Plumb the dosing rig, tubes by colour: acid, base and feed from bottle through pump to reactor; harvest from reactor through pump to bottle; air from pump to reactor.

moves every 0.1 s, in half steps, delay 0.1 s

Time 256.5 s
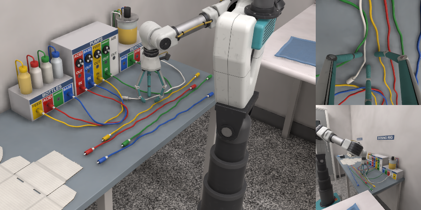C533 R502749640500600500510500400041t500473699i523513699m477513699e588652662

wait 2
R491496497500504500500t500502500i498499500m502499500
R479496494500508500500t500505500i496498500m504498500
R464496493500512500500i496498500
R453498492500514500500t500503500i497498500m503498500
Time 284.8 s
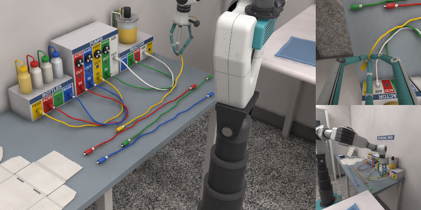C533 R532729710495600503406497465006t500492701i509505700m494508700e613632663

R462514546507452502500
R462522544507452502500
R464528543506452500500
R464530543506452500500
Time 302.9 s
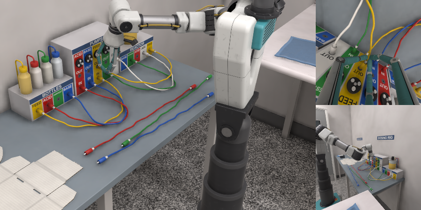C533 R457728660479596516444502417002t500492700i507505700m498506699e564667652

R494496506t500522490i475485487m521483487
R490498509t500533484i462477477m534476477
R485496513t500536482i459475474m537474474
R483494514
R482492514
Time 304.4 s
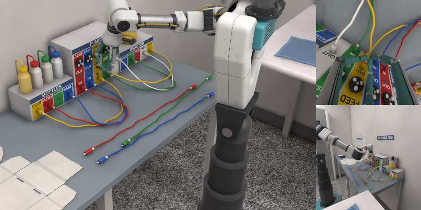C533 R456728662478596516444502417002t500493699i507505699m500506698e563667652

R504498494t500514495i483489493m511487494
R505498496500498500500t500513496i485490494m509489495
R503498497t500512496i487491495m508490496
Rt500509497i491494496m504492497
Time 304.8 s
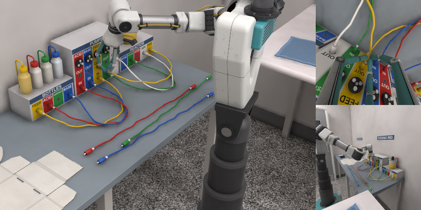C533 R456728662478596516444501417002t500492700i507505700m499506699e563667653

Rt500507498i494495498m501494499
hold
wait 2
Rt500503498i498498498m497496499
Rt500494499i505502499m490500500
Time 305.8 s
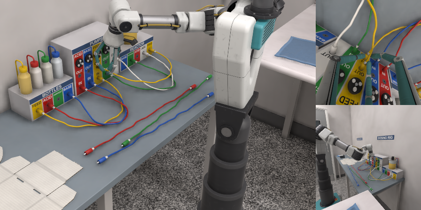C533 R457728662478596516444501417028t500479700i518510699m483510699e564667653

Rm498500501
Rt500501500i499500500
Rm501499500
R501496497m501499500
R504486494m501499500
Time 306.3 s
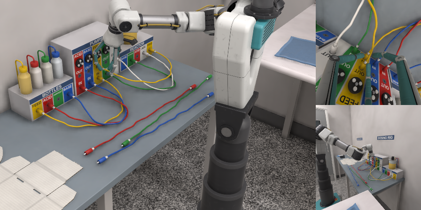C533 R456728662478596516445501417029t500480699i518510699m481511700e564667653

R510476492500504500500
R522464491498510501500m501499500
R536458488494518500500m501500500
R552466485492528501500
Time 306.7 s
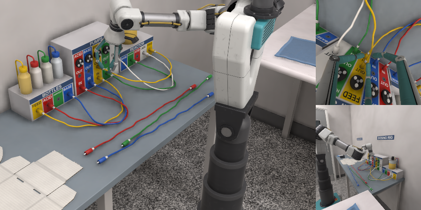C533 R459724661479596516441500419028t500480699i518510699m482510700e566666654

R564480483487538500500
R570496483487544500500
R573508485485546501500
R573514487487546500500
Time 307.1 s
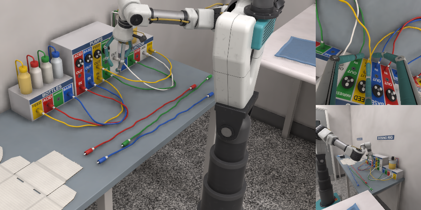C533 R470722658482597514424495435028t500480699i518510699m482510700e574666655

R573516487487546498500
R573518485487544498500
R572518483487544498500
R573518485489546497500
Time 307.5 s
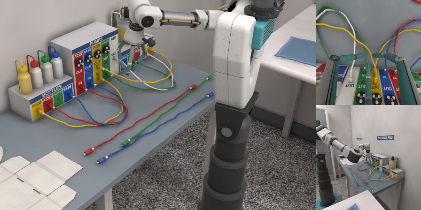C533 R482726656485598511410491457028t500480699i518510699m482510700e584667655

R573518485489546497500
R573516485491546497500
R573516485491546497500
R573518485491546497500
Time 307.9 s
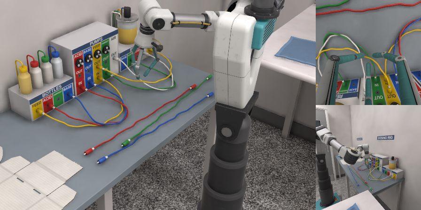C533 R496729653489599508401491486028t500480699i518510699m482510700e593667655

R573518485491546497500
R573518485491546497500
R573518485492548496500
R573518485492548496500
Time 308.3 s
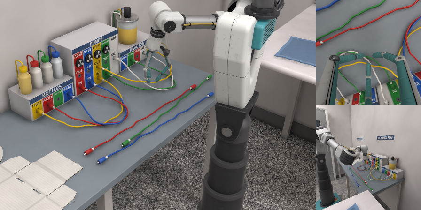C533 R509733651493600505401492514028t500480699i518510699m482510700e604664654

R573518485492546494500
R573518485492546494500
R573516485492546494500
R571516485494546494500
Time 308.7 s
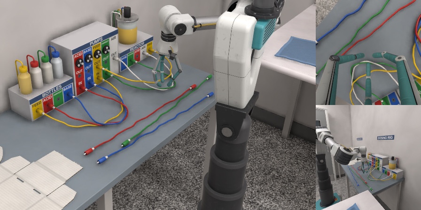C533 R519736649496600502407496537028t500480699i518510699m482510700e613660654

R569516486494544494500
R556514486496536495500
R541510491497526497500
R525504492499516498500
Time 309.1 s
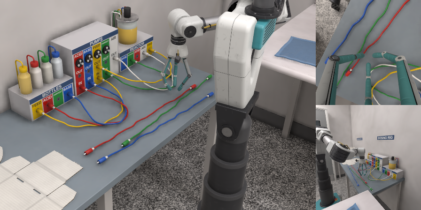C533 R530739647499600500418500557028t500480699i518510699m482510700e620653654

hold
hold
hold
hold
R511504513t500501500i499499500m502499500
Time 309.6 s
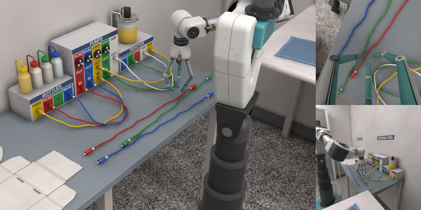C533 R531739647500600500419500559028t500480699i518510699m483510700e621652654

R523510532t500506498i493496498m508495497
R542518558500498500500t500502500i499499500m502499500
R553526573t500503499i496498499m504497499
R554532575t500508498i490494497m510494497
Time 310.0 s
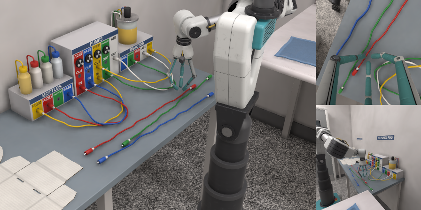C533 R538743656500600500419500558017t500484698i513508698m488507699e624643656

R546534563t500499501i501500501m498501501
R530530539
R514524518t500498502i502502503m498501503
R506516504t500505500i497498500m504498500
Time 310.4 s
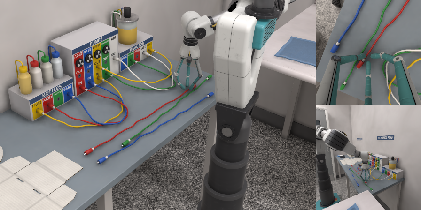C533 R542748663500600500419500558016t500485700i513507700m488507700e626636657

R502508499i495497500
R501504497t500505500i495497500m505497500
R501504497t500505500i496498500
R501504497t500505500i495497500m500499500
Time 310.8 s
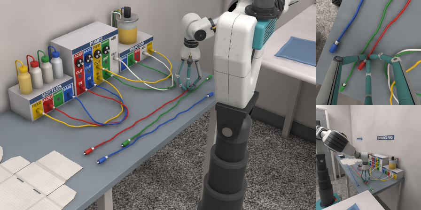C533 R542749664500600500419500558008t500489700i509505700m492505700e626637657

R501506497t500501499i494497499m499500499
R501506497499500498500t500501499i494496499
R501504497i494496499
R503490497t500501500
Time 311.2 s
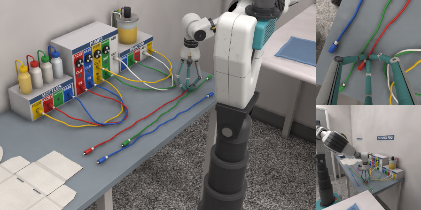C533 R542749663500600500419500558007t500488700i507504700m491506699e626638657

R503472497i494497500
R503456497i494496499
R501450497i493496499
R499462498t500508497i490494495m508496497
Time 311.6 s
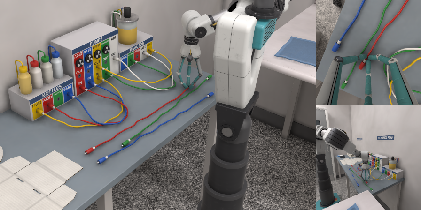C533 R543744664500600500419500558006t500488700i504503701m491505699e625630659

Rt500515495i483490491m515491494
R499490496t500519492i477487487m520489491
Rt500518493
hold
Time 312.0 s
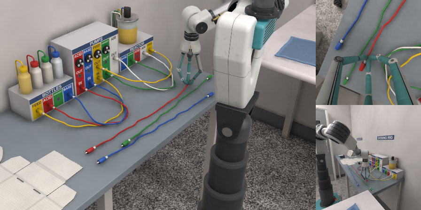C533 R542741663500600500419501558000t500490699i503503701m497503697e623625660

hold
R501498497
hold
R499498498500498500500
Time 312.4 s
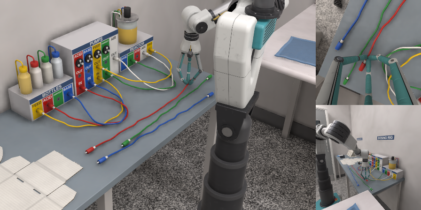C533 R543741663500600500419501558000t500490699i503503701m497502697e623625660

R495492504501492502500
R487484511501484502500
R478472524503472501500
R470464531503462501500
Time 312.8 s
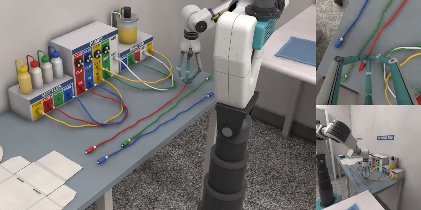C533 R540739666500600500413500549000t500490699i503503701m497502697e623626660

R464458539503456501500
R461454542503452501500
R459454543503450503500
R461456542505450503500
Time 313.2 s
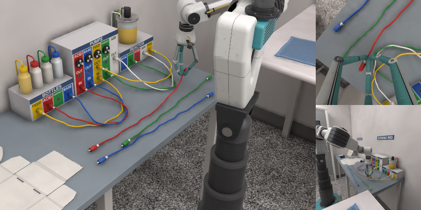C533 R535733673499600501404498528000t500490699i503503701m497502697e623634659

R459464543505450503500
R460474545504450501500
R458484545504450501500
R457492548504450501500
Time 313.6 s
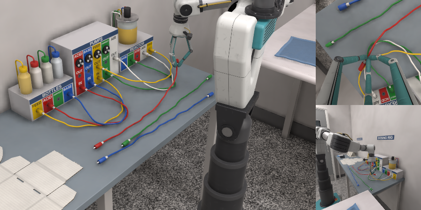C533 R527728681497600502400497496000t500490699i503503701m497502697e619642659

R456494546504450501500
R456498546504450501500
R458500545507450502500
R459506547507450502500
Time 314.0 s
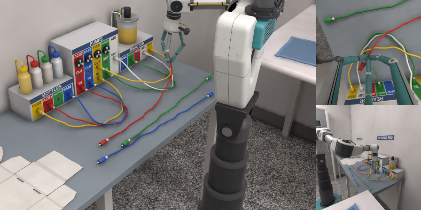C533 R520728689496600503404497471000t500490699i503504701m497502697e612650659

R459514547507450502500
R460522545506450500500
R458528545506450500500
R459530543506452500500
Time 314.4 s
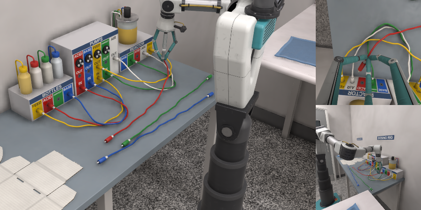C533 R513732698494600505418498442000t500490699i503504701m497502697e603656659

R459532543506452500500
R461534542506454500500
R459536541506462500500
R458536539506472500500
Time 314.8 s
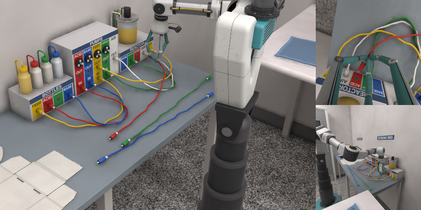C533 R507738705493600506433499425000t500490699i503504701m497502697e594660658

R463532529504482501500
R473522521
R485512511
hold
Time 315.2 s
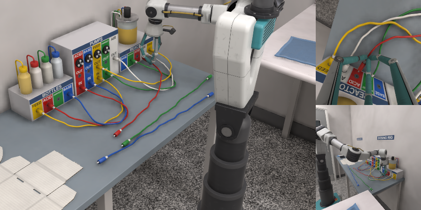C533 R501743709492599506440500420000t500490699i503504701m497502697e587663657

hold
hold
hold
hold
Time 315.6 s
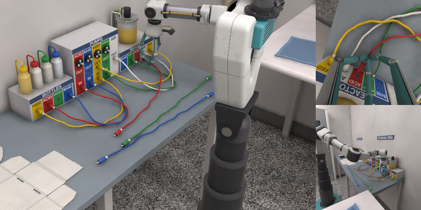C533 R501743709492599507440501420000t500490699i503504701m497502697e586663657

hold
hold
hold
R496496499
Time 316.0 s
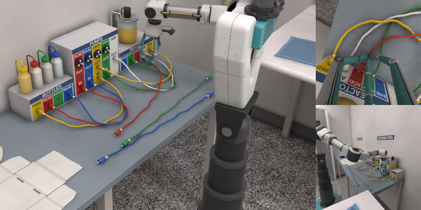C533 R501743709492599507439501420000t500490699i503504701m497502697e586663657

R490498501500498500500
R484498503500496500500
R484500503500494500500
R490498501
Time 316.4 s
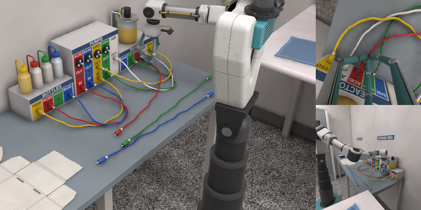C533 R499743710492599506441500419000t500490699i503504701m497502697e584664657

hold
hold
hold
R501496497501500502500
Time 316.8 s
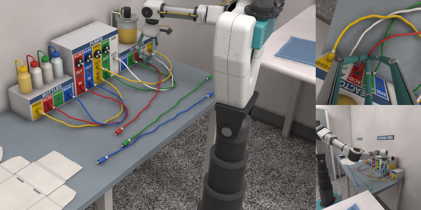C533 R498743710492599506442500419000t500490699i503504701m497502697e583664657

hold
hold
hold
R496498499
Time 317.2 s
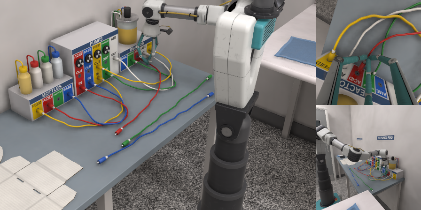C533 R498743710491599506442500419000t500490699i503504701m497502697e583664657

R490500503500498500500t500516494i479486489m513492494
R487500506t500515494i481487490m511493495
R486498509t500514495i482488491m510494496
R489494506
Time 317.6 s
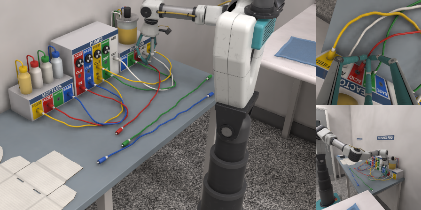C533 R496744712491599506442500418000t500490699i504504701m497502697e580664657

R493492504503498503500t500513495i483488491m509494496
R494488502506498506500i483489491
R496486499510496511500m509495497
R497482499513496515500i484489492
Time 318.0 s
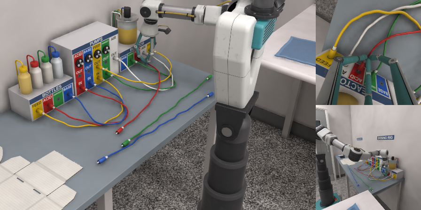C533 R496743712490599508443501418000t500490699i504504701m497502697e582664657

R499482498514496517500t500512496m508495497
R497484499511496513500
hold
hold
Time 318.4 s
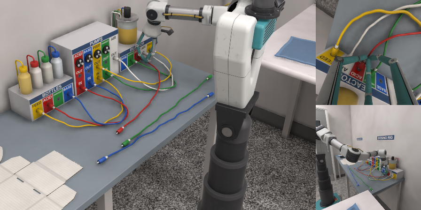C533 R496742712483598513445502417000t500490699i504504701m497502697e589663657

hold
hold
R493490504t500517493i478485488m514492493
R490488508t500519493i476484487m516491493
R489486510
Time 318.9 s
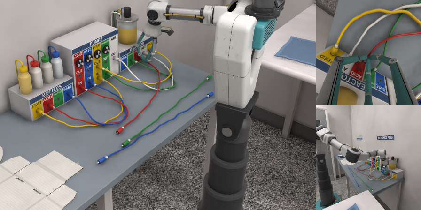C533 R496741712483598513445502417000t500490699i504504701m497502697e589663657

R484488509
R482488510m516490492
R482490508
hold
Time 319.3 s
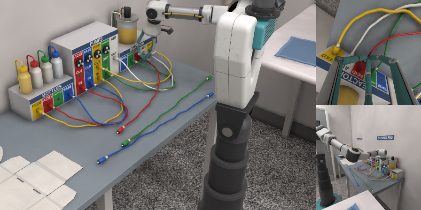C533 R495741713483598513445502417000t500490699i504504701m498502697e587663657

hold
hold
hold
R496494499t500515494i479486489m512492494
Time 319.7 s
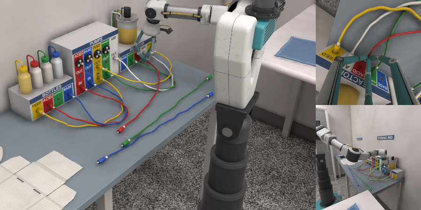C533 R495741713483598513445502417000t500491699i504504701m498502697e586663657

R503496495t500513495i482488491m509494496
R504498494t500512496i484489492m507495497
R506498494t500511497i485490493m506496498
Rt500510496i486490493m505496498
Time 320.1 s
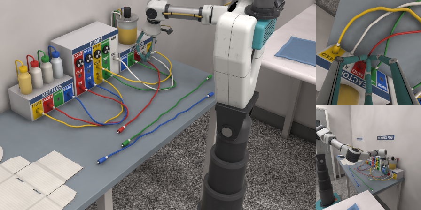C533 R495741713482597514445502417000t500490699i504504701m497502697e588663657

Rt500509497i487491494
Rm505497499
Ri488491494m504498499
hold
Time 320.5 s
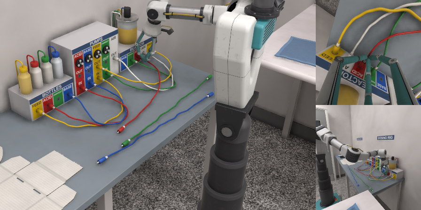C533 R496741713482597514445502417000t500490700i504504701m497502697e589663657

hold
Rt500507497i491493495m502499499
Rt500500499i500498497m495503501
R499496498t500492500i510504499m488507502
Rt500490501i514506500m487508503
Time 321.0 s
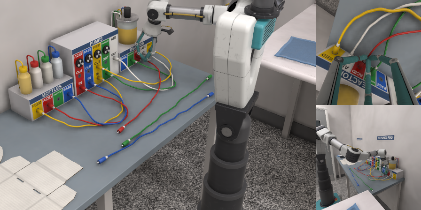C533 R496741713482597514445502417006t500488699i505505699m492504698e589663657

R502486493500498500500t500490501i515506501m490507502
R503474484500496500500t500496500m495503500
R503462465501486497500i502501500m499501500
R502456442503476495500i499500500
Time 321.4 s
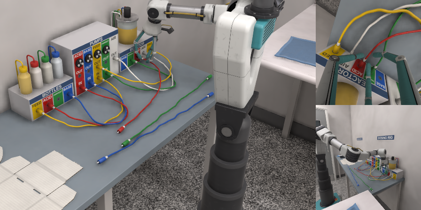C533 R496738711482597513447502415029t500479700i519511700m482510699e591662658

R498458423503464491500
R495460409503458489500
R493464401503454489500
R492466399503452489500
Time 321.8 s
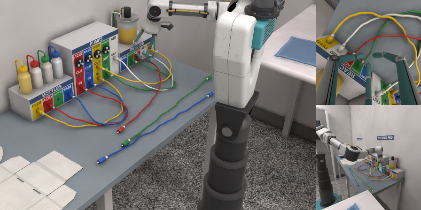C533 R495731695485598512470507405028t500479699i518510700m483510700e594659659

R494468399503450489500
R494470397503450489500
R492478397501450491500
R492490397501450491500
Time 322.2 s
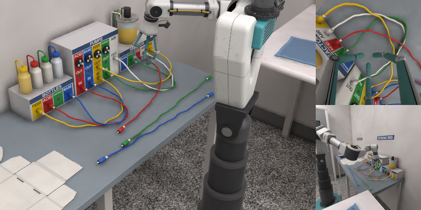C533 R494727681487599510495509401028t500479699i518510700m483510700e594658659

R492502397501450491500
R492510397501450489500
R492514397499450490500
R492516397499450492500
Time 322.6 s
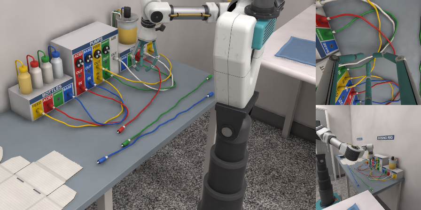C533 R493729664490599507524509403028t500479699i518510700m483510700e591660659

R494518397499450492500
R494516397499452492500
R494516397499452492500
R492516397499450492500
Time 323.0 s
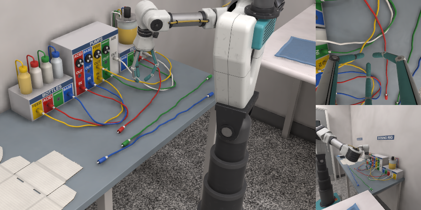C533 R492732645494600504553507416028t500479699i518510700m483510700e587664657

R492516397498450494500
R492518397498450494500
R494518397498450492500
R494518397498450492500
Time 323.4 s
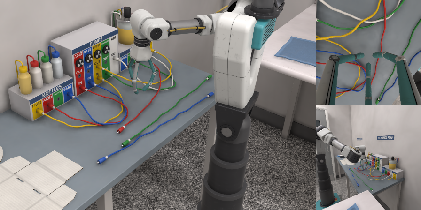C533 R491736629497600502575504435028t500479699i518510700m483510700e581668654

R492516399498450494500
R494516403496454495500
R495512420496462495500
R497508438497470497500
